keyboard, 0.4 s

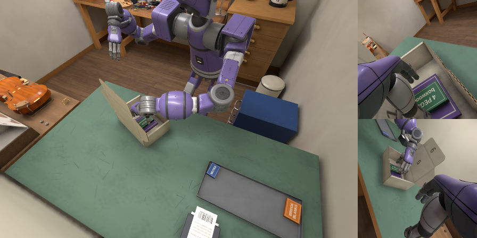R -341 525 848, -18 97 -17, 18 -14 -97, 64, tips 15 7 124, 21 87 125, 4 86 126, -12 87 122. L -186 689 529, -2 100 2, 70 3 -71, 73, tips 15 -2 125, 21 -90 126, 4 -89 125, -13 -90 122. Base. Camera 747, 0 80 60, 100 0 0

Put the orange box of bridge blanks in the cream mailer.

L> d33 r47 s26 k1 q6 x4 thumb 0 -5 0 index -1 2 0 middle 0 2 0
